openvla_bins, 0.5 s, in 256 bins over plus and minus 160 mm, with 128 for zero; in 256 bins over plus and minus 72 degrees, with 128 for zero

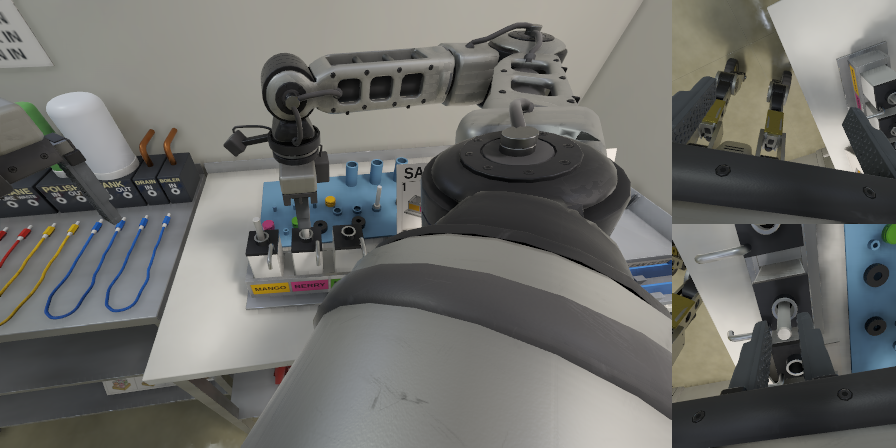R -56 -15 476, 0 70 72, -13 -71 69, 24. L -272 25 257, 0 70 72, 49 -62 61, 110. Base. Head -61 46. Camera 536, 0 -70 -72

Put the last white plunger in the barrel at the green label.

163 87 153 122 110 128 55 128 128 128 128 128 128 255 128 128 128 128 128
